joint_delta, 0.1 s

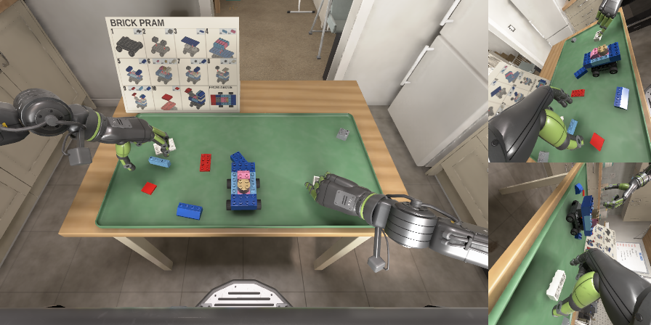R joints 19 75 -61 133 0 -30 3, 383 -220 55, 68 -18 -71, 25 97 0, 62, tips 15 -7 124, 15 97 126, 6 43 74, -10 40 66, -21 39 59. L joints 107 70 -123 115 -81 36 163, 426 237 136, 0 0 -100, -57 82 0, 69, tips 15 -4 125, 24 -89 126, 6 -89 126, -10 -40 66, -22 -39 59. Torso joints 457. Base. Head 0 55. Camera 94 0 595, 57 0 -82, 0 -100 0

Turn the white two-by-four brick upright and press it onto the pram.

R510480494464511518484492t500506500i500495499m500500500r500500500l500500500 Lt500500500i500500500m500500500r500500500l500500500 B500500500 E501500
